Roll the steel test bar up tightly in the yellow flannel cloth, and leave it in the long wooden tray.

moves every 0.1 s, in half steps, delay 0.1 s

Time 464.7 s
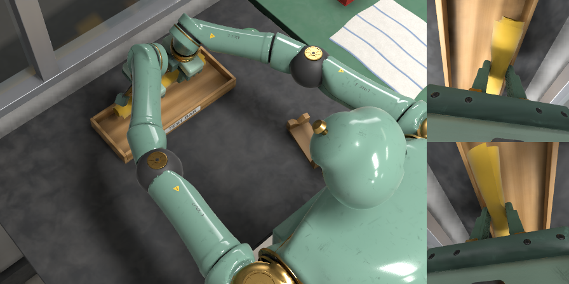C560 R489826486484597518564524427028e566766452 L467827465485597519437476574028e483767383

R521540479 L517538480500498500500
R519530480 L515528481
R516520483 L512516484
R511512488 L509510489
R506508494 L505506494
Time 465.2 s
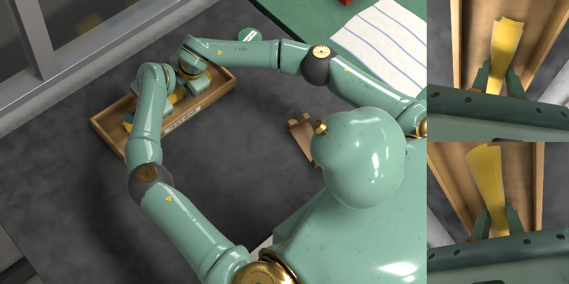C560 R493836482484597518564524427028e572771456 L471836461485597519437476574028e479771379

hold
hold
L499496498
hold
R502500499500500500514 L499498498500498500514
R500498500 L498498501
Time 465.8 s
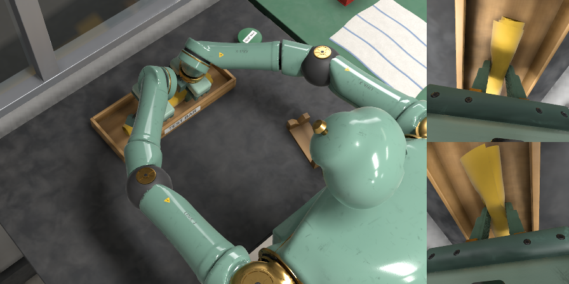C560 R493837482484597518564524427030e572771456 L471837460485597518436476573029e479771379

R498494501 L497494503
R500486500 L501486502
R505472496 L505472496
R514442485 L514442485
R523416474500500500503 L523414472500500500503
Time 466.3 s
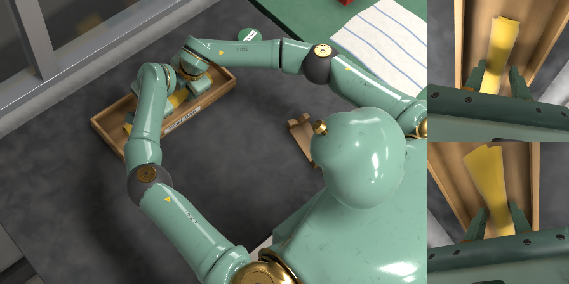C560 R494832481484597518564524427042e574767459 L471833460485597518436476573042e477768378

R537414457496500495500 L539414455494502495500
R552428443488500489510 L552428443488502489509
R561448431483500484500 L561450431483500486500
R567464425482500482507 L569464423481500485508
R572472422482500482500 L572470420480500483500
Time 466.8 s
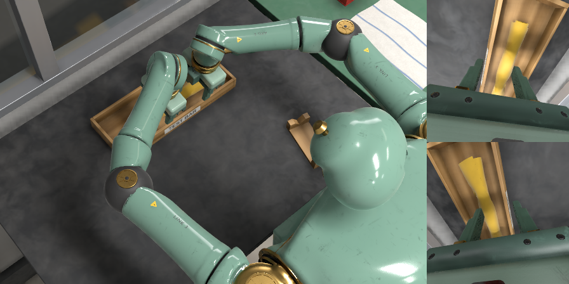C560 R506814467491599510565513425060e583756466 L483814446491599510435486574060e469756369

R567474425483500484500 L567474423483500484500
R542482452489500491500 L542484452488502489500
R516494483494500495500 L516494483
hold
hold
